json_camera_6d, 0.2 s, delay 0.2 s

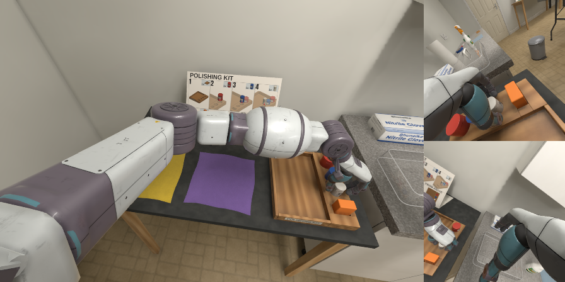R 613 -1 403, 0 68 73, 24 -71 66, 119, tips 21 -14 152, 30 130 154, 6 130 155. L 456 169 684, 0 69 73, -99 -7 7, 46, tips 21 -25 153, 30 -90 154, 5 -91 154. Base. Head 14 47. Camera 684, 0 -68 -73
{"right": {"position": [0.613, -0.001, 0.403], "rotation": [-0.971, -0.172, 0.166, 0.239, -0.709, 0.663], "gripper": 0.119, "thumb": [0.021, -0.014, 0.152], "index": [0.030, 0.130, 0.154], "middle": [0.006, 0.130, 0.155]}, "left": {"position": [0.456, 0.169, 0.684], "rotation": [-0.105, 0.724, -0.681, -0.995, -0.073, 0.074], "gripper": 0.046, "thumb": [0.021, -0.025, 0.153], "index": [0.030, -0.090, 0.154], "middle": [0.005, -0.091, 0.154]}, "base": [0.000, 0.000, 0.000], "head": [0.242, 0.817]}

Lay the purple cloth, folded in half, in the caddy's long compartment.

{"right": {"position": [0.613, -0.001, 0.403], "rotation": [-0.971, -0.172, 0.166, 0.239, -0.709, 0.663], "gripper": 0.119, "thumb": [0.021, -0.014, 0.152], "index": [0.030, 0.130, 0.154], "middle": [0.006, 0.130, 0.155]}, "left": {"position": [0.456, 0.157, 0.672], "rotation": [-0.105, 0.724, -0.681, -0.995, -0.073, 0.074], "gripper": 0.047, "thumb": [0.021, -0.024, 0.153], "index": [0.030, -0.090, 0.154], "middle": [0.006, -0.091, 0.155]}, "base": [0.000, 0.000, 0.000], "head": [0.242, 0.817]}
